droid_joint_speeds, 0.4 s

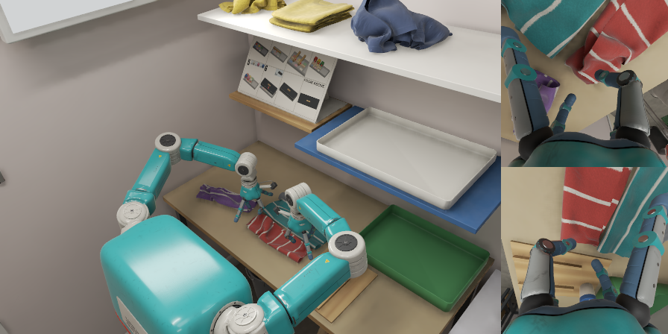R joints 99 33 -80 87 -86 82 -78, 496 -38 84, 8 4 -100, 88 -48 5, 36, tips 0 -25 123, 95 0 109, 0 25 123, -95 0 110. L joints 99 59 -89 101 -79 75 -30, 493 200 79, 3 -5 -100, 0 -100 5, 44, tips 0 29 123, 95 0 110, 0 -29 123, -94 0 111. Torso joints 303. Base. Camera -256 -722 1153, 51 62 -59, 73 -68 -8

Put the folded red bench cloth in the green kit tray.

[0.00, 0.00, -0.06, -0.04, 0.07, -0.05, 0.61, 0.71, 0.000, 0.000, 0.000, 0.000, 0.000, 0.000, 0.000, 0.000, 0.000, 0.000, 0.000, 0.000, -0.03, 0.01, 0.00, 0.01, -0.01, -0.04, -0.01, 0.65, 0.000, 0.000, 0.000, 0.000, 0.000, 0.000, 0.000, 0.000, 0.000, 0.000, 0.000, 0.000, 0.000, 0.000, 0.000, 0.000]
